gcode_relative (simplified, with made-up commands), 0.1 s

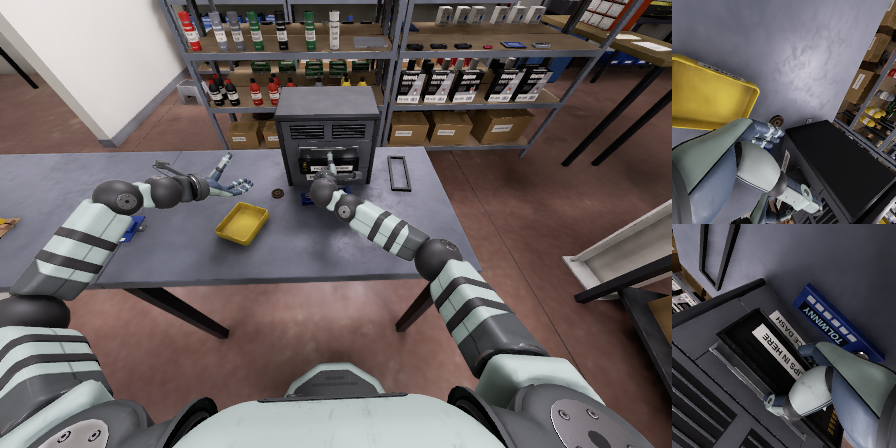R 722 -4 139, 96 -4 28, 28 1 -96, 55, tips 11 19 104, 27 88 105, 4 86 105, -11 86 103. L 651 259 160, 82 -56 14, -11 9 99, 81, tips 12 11 103, 18 -89 104, 3 -90 105, -11 -90 102. Base. Camera 131 0 568, 61 -2 -79, -4 -100 0

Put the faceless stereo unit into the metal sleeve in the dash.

T1 G91 G1 X-13.4 Y-0.7 Z0.6 A0.0 B0.0 C0.0 S65.4
T1 M100 (thumb) 0.9 -9.3 0.0
T1 M100 (index) -4.0 1.0 -1.0
T1 M100 (middle) 0.0 -0.7 -1.0
